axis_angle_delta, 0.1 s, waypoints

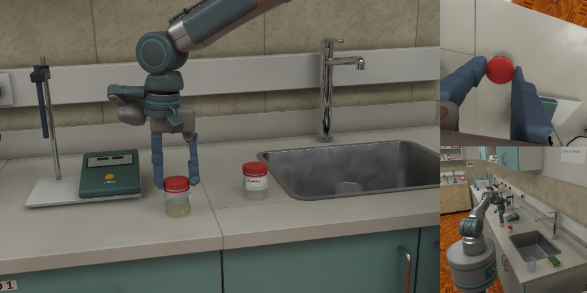R -174 737 950, -4 5 -100, -66 75 6, 50. Camera -835 124 1276, 78 56 -28, 58 -82 -3

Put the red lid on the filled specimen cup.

position: 0.9 0.5 -0.9; rotation: 0.03 0.03 -1.00 24.8; gripper: 3.6
